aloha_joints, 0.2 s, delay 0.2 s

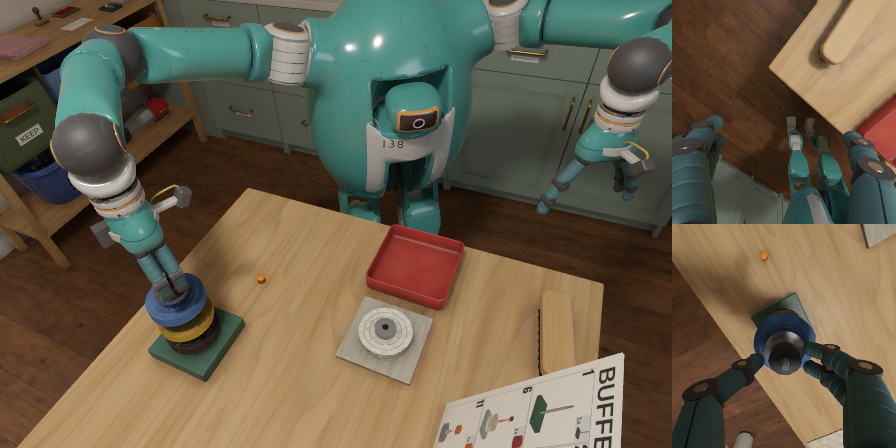R joints 103 92 -90 81 -72 93 162, 449 -496 185, 0 0 -100, 89 46 0, 42, tips 0 -30 146, 12 29 147, -12 29 146. L joints 89 64 -60 105 -82 99 -29, 445 198 151, 1 0 -100, 0 -100 0, 126, tips 0 75 145, 12 -74 147, -12 -74 147. Torso joints 482. Base. Camera 919 -295 690, -70 10 -71, 21 97 -8
[1.555, 1.115, -1.056, 1.825, -1.423, 1.727, -0.502, 1.00, 0.000, 0.075, 0.145, 0.012, -0.074, 0.147, -0.012, -0.074, 0.147, 1.800, 1.614, -1.569, 1.422, -1.265, 1.617, 2.836, 0.34, 0.000, -0.030, 0.146, 0.012, 0.029, 0.147, -0.012, 0.029, 0.146, 0.482, 0.000, 0.000, 0.000]

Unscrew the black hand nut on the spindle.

[1.555, 1.115, -1.056, 1.825, -1.423, 1.727, -0.503, 1.00, 0.000, 0.075, 0.145, 0.012, -0.074, 0.147, -0.012, -0.074, 0.147, 1.797, 1.613, -1.566, 1.419, -1.265, 1.620, 2.799, 0.19, 0.000, -0.018, 0.146, 0.012, 0.017, 0.147, -0.012, 0.017, 0.146, 0.483, 0.000, 0.000, 0.000]
